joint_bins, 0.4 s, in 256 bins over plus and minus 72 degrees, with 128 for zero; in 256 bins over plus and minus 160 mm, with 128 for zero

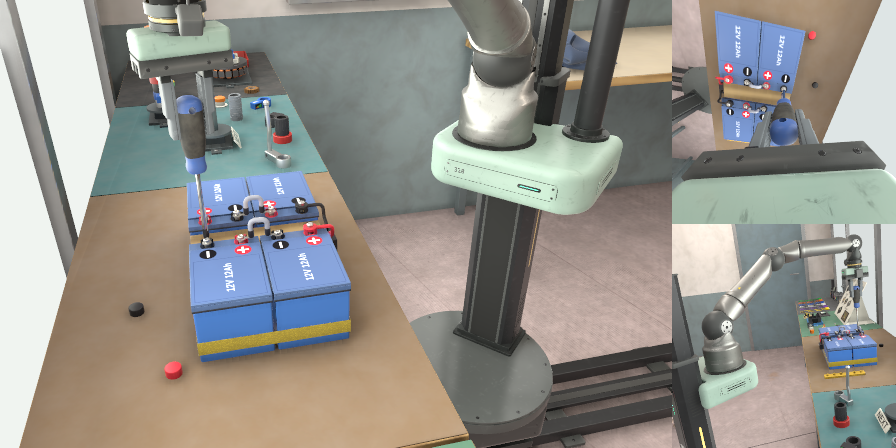R joints -9 53 -58 56 -138 -89 -99, 665 -169 1050, 0 -1 -100, 90 -44 0, 31. Torso joints 484. Camera 1133 392 1312, -70 -51 -50, -58 81 -1

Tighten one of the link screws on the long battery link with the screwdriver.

132 124 140 129 119 132 63 2 128
